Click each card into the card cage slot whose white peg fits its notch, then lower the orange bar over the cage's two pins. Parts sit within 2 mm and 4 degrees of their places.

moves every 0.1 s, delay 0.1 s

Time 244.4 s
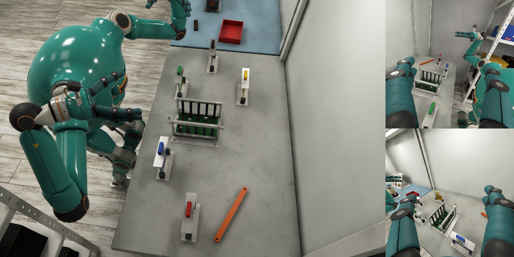C555 R459628365590511542541506409126t500425646i512574647m488574647e412690311 L477635478500508400401486499126t500575645i512426647m488426647e480706544

hold
B503497500
B510490499
B518483498
B522479497
B520482497
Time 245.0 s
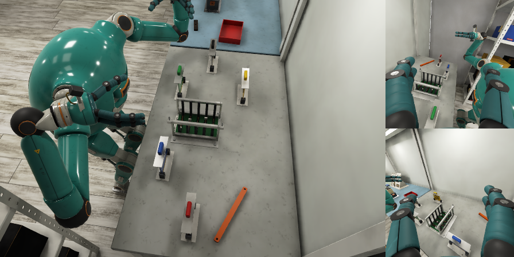C555 R464628357591511541541506409126t500425646i512574647m488574647e417690304 L483635470499508400401486500126t500575645i512426647m488426647e486706536

B511490499
hold
hold
hold
hold
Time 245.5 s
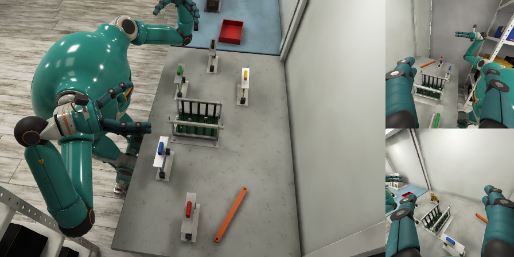C555 R465628355591511541541506409126t500425646i512574647m488574647e419690301 L485635467499508400401486500126t500575645i512426647m488426647e488706533

hold
hold
R501509496497497502500t500501500i500499500m500499500 L500512498504501498500t500498500i500502500m500502500
R504518490494494504500t500510500i500490500m500490500 L501524495509501496500t500490500i500510500m500510500
R506523486491491506500t500512500i500488500m500488500 L502533493513502495500t500488500i500512500m500512500
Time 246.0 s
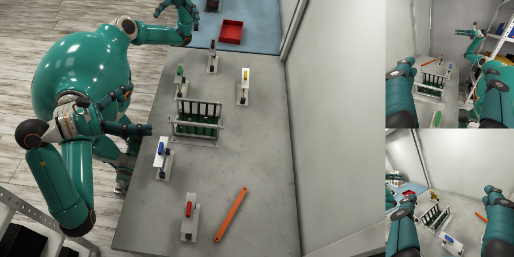C555 R466632353588515544545503411126t500427646i512571647m488571647e420693302 L486640466498514401401488500126t500572646i512429647m488429647e488707534

R506525486489489507500t500511500i500489500m500489500 L502537493516503495500t500489500i500511500m500511500
R505525487488488507500t500508499i500490499m500490499 L502536494518504495500t500492500i500511500m500511500
R506524488488488507500t500507500i500489500m500489500e495504501 L503534494518504495500t500493500i500511500m500511500
R506523488489490507500t500506500i500489500m500489500e486501498 L503530494516504495500t500494500i500511500m500511500
R505522488491492506500t500506500i500488500m500488500e481500497 L503526495514504496500t500494500i500511500m500511500e499494508
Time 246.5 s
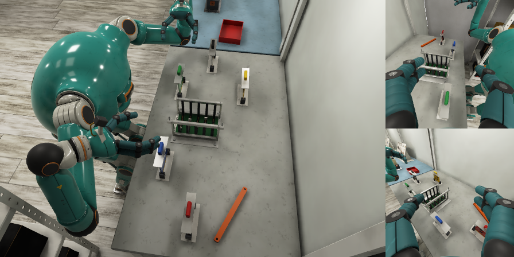C555 R469646346574536557563492423094t500442646i512553647m488553647e417698302 L487660463495544410400497504093t500557646i512447647m488447647e486707536

R504518491493494505500t500507500i500489500m500489500e484500498 L502519496510503497500t500494500i500511500m500511500e497493512
R503512494495496503500t500507500i500489500m500489500e489499499 L501513497506502498500t500493500i500511500m500511500e496494511
R501506497t500508500i500488500m500488500 L500507499503501499500t500492500i500512500m500512500
Rt500509500i500488500m500488500 Lt500491500i500512500m500512500
R500500500500500500500t500509500i500488500m500488500 L500500500t500491500i500512500m500512500
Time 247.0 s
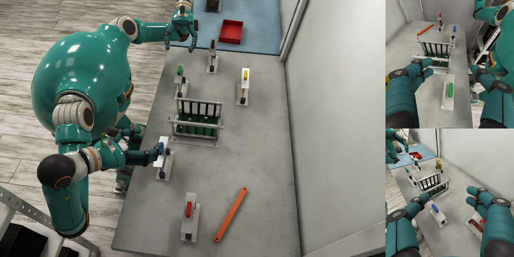C555 R470652343568544558569489428067t500453646i512537647m488537647e412698302 L488666462493553416400499508067t500547646i512463647m488463647e485705540

Rt500509500i500488500m500488500 Lt500491500i500512500m500512500
Rt500509500i500495500m500495500 Lt500491500i500506500m500506500
Rt500512500i500495500m500495500 Lt500489500i500505500m500505500
Rt500512500 Lt500488500
Rt500502499i500496499m500496499 Lt500498499i500504499m500504499
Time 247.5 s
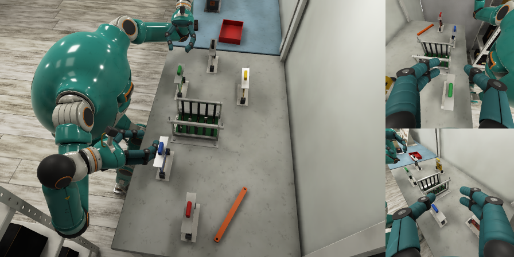C555 R470652343568544559569489428042t500468646i512526647m488526647e412698302 L488666462493553416400499508042t500533646i512474647m488474647e485704540

Rt500511497i500489497m500489497 Lt500488497i500511497m500511497
R502501498499499501500t500502500i500499500m500499500 L500502500501500500500t500498499i500501499m500501499
R507502494498497504500t500513497i500493498m500493498 L501508498502501500500t500487497i500507498m500507498
R511503490496495506500t500500501i500505501m500505501 L503514497504501499500t500500501i500495501m500495501
R516504487494492509500i500504501m500504501e495474493 L504518497506502498500e495496509
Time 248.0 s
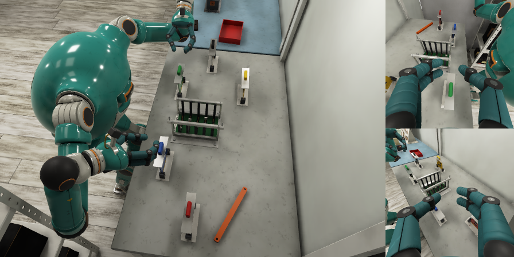C555 R473653341563549560572491431025t500478644i512520645m488520645e413695301 L488669461492556417400499509025t500522644i512480645m488480645e485705540

R519505485493490510500e492465492 L504519496508503498500e495491514
R519506484492490510500e497463494 L503519496507503499500i500497501m500497501e497494508
R519508483492490510500e505465496 L503517497506502499500e499500501
R519508484492489510500e510467499 L502513498504501499500e500501499
R518508485491490509500e510465500 L501508499502501499500
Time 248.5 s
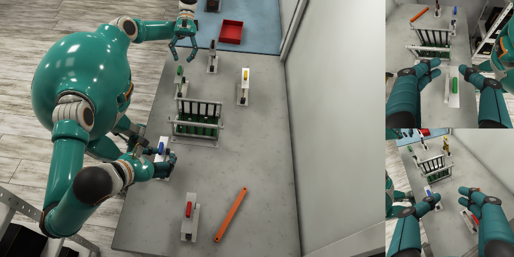C555 R482657332539568562586497449034t500474645i512524647m488524647e413676298 L490679460490565425401500513034t500526645i512475647m488475647e483704543

R516508486490490508500e507463502 Le499502500
R514509485490490507500e509463503 L500501500
R514511484491491507500e514475505
R513513484491492506500e522488505
R512514486490492506500e524492505
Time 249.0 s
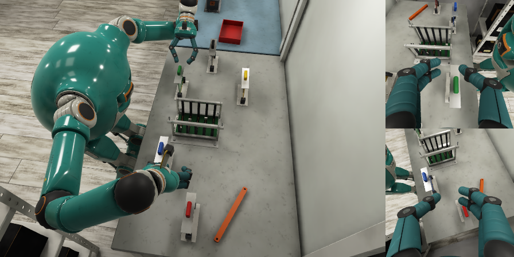C555 R490663324518582554594502466034t500474645i512524647m488524647e421661300 L490680460490566425401500513034t500526645i512475647m488475647e483705543

R512512488489491505500e519484505
R511517487489491505500e513483505
R510522485488492504500e510486504
R509527483486492503500e508494503
R509532483485493502500e504499501
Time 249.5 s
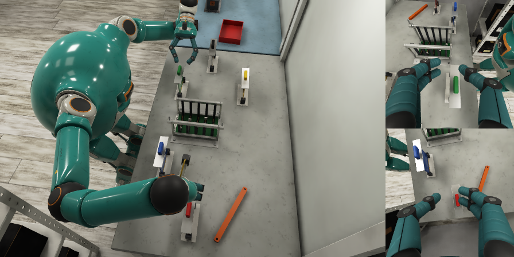C555 R495673316503593537598504482034t500474645i512525647m488525647e428654302 L490680459490566425401500513034t500526645i512475647m488475647e482704543

R508536486485494501500
R506536491487496500500
R504531494490499499500 L500500500
R502521497494500499500
R500512499
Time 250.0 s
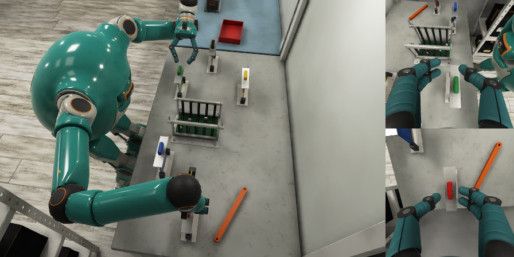C555 R498690311501599517599501487034t500474645i512525647m488525647e426657302 L490680460490566425401500513034t500526645i512475647m488475647e482704543

R500505500
R500501500
hold
hold
R500505501t500504500i500495500m500495500
R500510502500499500500
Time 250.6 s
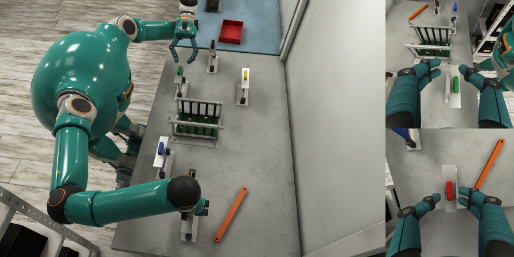C555 R498692311501599517599501487033t500474645i512524647m488524647e426657301 L490680460490566425401500513034t500526645i512475647m488475647e482704543

R500512501t500504500i500495500m500495500
R500512500t500504500i500495500m500495500
R500511500t500504500i500495500m500495500
R500508500t500504500i500495500m500495500
Rt500504500i500495500m500495500
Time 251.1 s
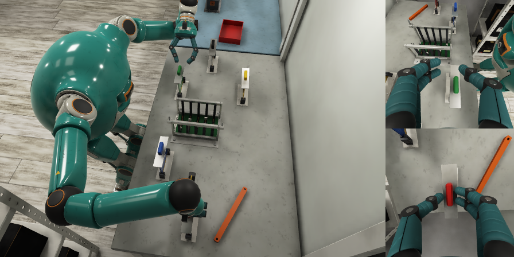C555 R498698311501599517599501488019t500481645i512516647m488516647e424658301 L490680460490566425401500513034t500526645i512475647m488475647e482704543

R500501500t500504500i500495500m500495500
Rt500504500i500495500m500495500
Rt500504500i500495500m500495500
Rt500499500i500494500m500499500
Rt500512495i500491496m500491496
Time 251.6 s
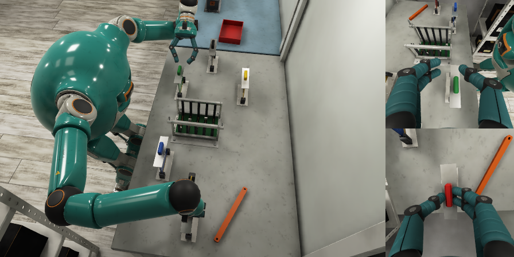C555 R498698312501599517599501488011t500484646i512511647m488512647e424658301 L490680460490566425401500513034t500526645i512475647m488475647e482704543

Rt500524488i500482491m500482491
Rt500534479i500476485m500475486
R500499500t500532480i500476486 L500500500501500500500
R500494500i500475486m500475487 L499501501503500500500
R500486500 L497501503506500499500
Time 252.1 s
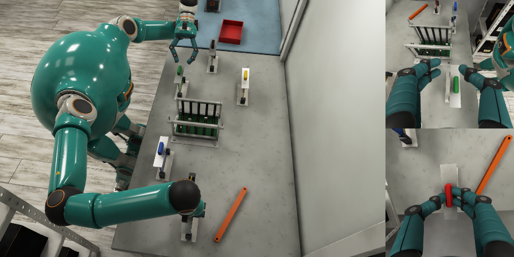C555 R498698311501599517599501488007t500486644i512510646m488510646e424658301 L490680460490567427401500513034t500526645i512475647m488475647e483703543

R499476500t500531482 L496502504508500499500e504480510
R499469503e507493503 L496503504510500499500e502472515
R499466514 L496503504511500498500e504473510
R498466527 L496502503510500498500e505476503
R497475538 L497503502510500499500e504475504
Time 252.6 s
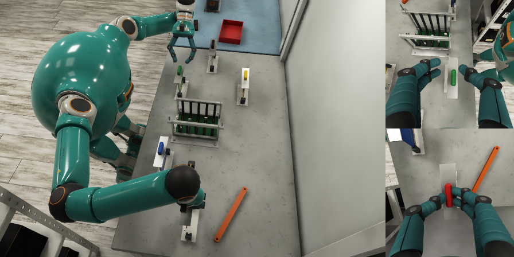C555 R497682317501599517599501488006t500487644i512510646m488510646e428655302 L488682462492580440401500513034t500526645i512475647m488475647e485691547

R497481545e507491504 L497502502511500498500e503471506
R497486548e508492504 L497503502511500498500
R497486548501500500500e512494505 L497503502510500499500
R497487548e514492506 L498504501510501499500e505478497
R497487548e516492508 L498504501511501498500e504474499
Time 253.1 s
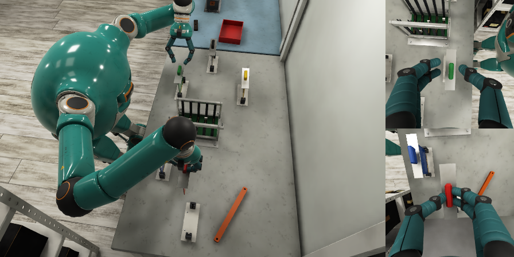C555 R495673342501599516599501488006t500487644i512510646m488510646e434651305 L487684463494590457401500513034t500526645i512475647m488475647e488678547

R496486548e518490509 L498504501511500498500e506478496
R496487548e519489511 L498505501511500498500e507482492
R497487548e521488513 L499505501511500498500e506480492
R497488548e521485515 L498506500510500499500e506482493
R496488548e522485517 L498506500509500499500e506485492
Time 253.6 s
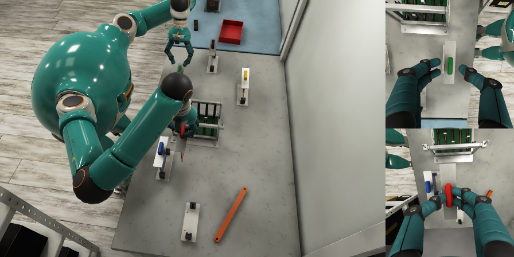C555 R493666368501599516599500488006t500487644i512510646m488510646e445644312 L486687464497597476401500513034t500526645i512475647m488475647e491666544

R496490549501500500500e524488519 L499507500508500499500e505489492
R497494549 L500508500
R497496549 L500508500
R496498550 L500505501500500500500
R496500549
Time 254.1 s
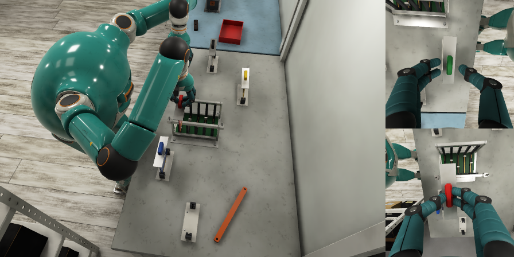C555 R490663395502599516599500488006t500487644i512510646m488510646e459639325 L486690465498599484401500513034t500526645i512475647m488475647e492664542

R497505547
R497511543e519495525
R498517529
R499519513
R500516503
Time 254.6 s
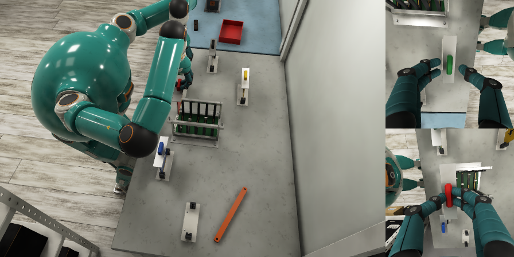C555 R489670413502599516599500488006t500487644i512510646m488510646e468638336 L486690465498599484401500513034t500526645i512475647m488475647e492664542

R500510500
R500504500
hold
hold
R500501498500501502500
R501503497
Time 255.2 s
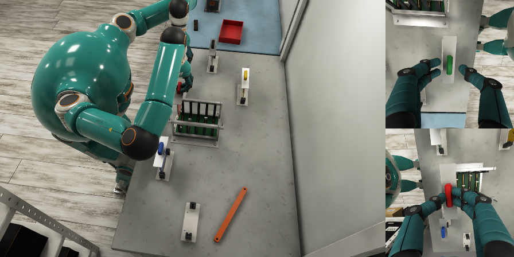C555 R489673413502599516599500488006t500487644i512510646m488510646e468640335 L486690465498599484401500513034t500526645i512475647m488475647e492664542

R501505498499501502500
R500505500
R500506501500500500500
R500507500
R500507499
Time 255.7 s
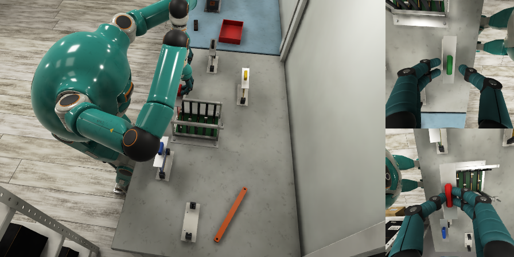C555 R489676413500599516599502487006t500487644i512510646m488510646e469641335 L486690465498599484401500513034t500526645i512475647m488475647e492664542

R500506500
R500504500
hold
hold
hold
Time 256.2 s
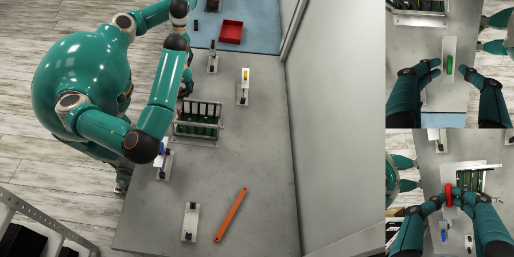C555 R489678413500599516599502487006t500487644i512510646m488510646e469642334 L486690465498599484401500513034t500526645i512475647m488475647e492664542

R500506501 L500505502500500499500t500495500i500505500m500505500
R500513501 L500510503
R500521500 L500513502i500505500m500505500
R500527499 L500512500t500495500i500505500m500505500
R500529500 L500511500t500496500i500505500m500505500
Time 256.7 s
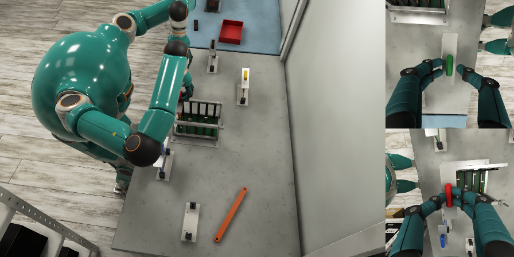C555 R489687413500599516599502487006t500487644i512510646m488510646e470646333 L486695466498599484401501513023t500521645i512480647m488480647e491667544

R500527500 L500508500t500496500i500505500m500505500
R499523500 L500504500500499500500t500496500i500505500m500505500
R500518500 Lt500496500i500505500m500505500
R500515500e499504497 Lt500496500i500505500m500505500
R500514500 Lt500496500i500505500m500505500
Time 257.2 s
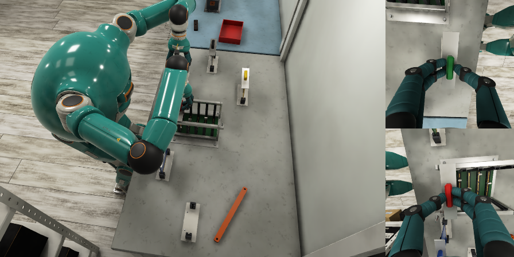C555 R489698413500599516599502487006t500487644i512510646m488510646e470652331 L486697465499599484401501512011t500515645i512487647m488487647e491668544

R499511500 Lt500501500i500505500m500501500
R500513499500500501500 Lt500488495i500509496m500509496
R500513499 Lt500476487i500518491m500518491
R500512499 Lt500466479i500524486m500525487
R500507499 Lt500468480
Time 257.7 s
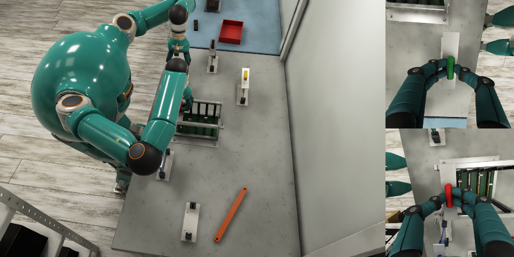C555 R489699413501599517599502487006t500487644i512510646m488510646e470652331 L486697466499599484401501512007t500513645i512490646m488489646e491668544

R500502499 Li500524487
R499498499
R499495499 Lt500469481
R500495499
hold
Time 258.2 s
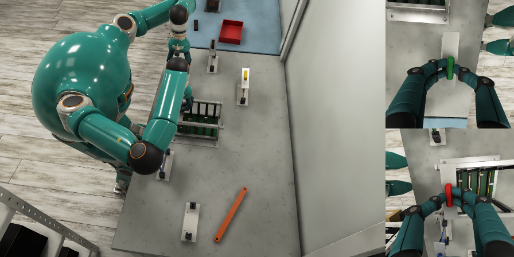C555 R489699413499599516599503487007t500487644i512510646m488511646e470652331 L486697466499599484401501512006t500513644i512489646m488489646e491668544

hold
hold
R500498499t500524487i500480490m500480490 L500494500
R500500499t500509496i500493497m500493497 L500486500
Rt500499500i500501500m500501500 L499477500e502487497
Rt500498500i500502500m500502500 L500469498e501475496
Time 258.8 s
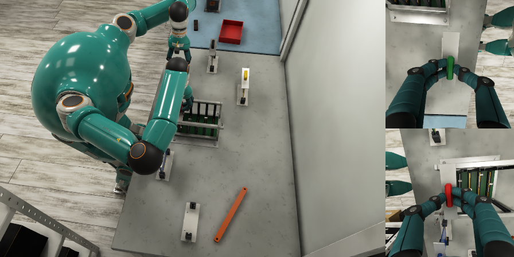C555 R489699413500599516599502487009t500486645i512511647m488512647e470652331 L486692466499599483401501512006t500513644i512489646m488489646e491665543

R499495499t500497500i500503500m500503500e500500501 L502462492e504468489
R499489499t500497500i500504500m500504500e499494501 L503458484e506464482
R500483499501500500500t500489500i500514499m500513499 L504459475e509463472
R500478497502500499500t500491501i500512500m500512500 L506462469e511468466
R499476487504500497500i500509500m500509500 L507468463e509469463
